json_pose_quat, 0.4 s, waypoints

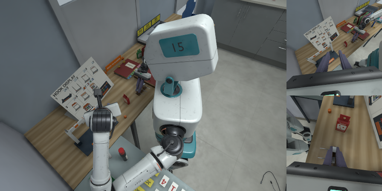R 309 -302 42, 23 45 -86, 88 -47 -1, 14. L 373 115 416, 35 -61 -71, -87 -50 0, 38. Base. Camera 106 470 1012, 13 -59 -79, -99 -15 -5
{"right": {"position": [0.309, -0.302, 0.042], "rotation": [0.137, -0.828, -0.496, -0.222], "gripper": 0.014}, "left": {"position": [0.373, 0.115, 0.416], "rotation": [0.192, 0.799, -0.464, 0.331], "gripper": 0.038}, "base": [0.000, 0.000, 0.000]}

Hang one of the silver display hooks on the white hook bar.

{"right": {"position": [0.316, -0.296, 0.100], "rotation": [0.137, -0.828, -0.497, -0.221], "gripper": 0.000}, "left": {"position": [0.373, 0.115, 0.417]}}
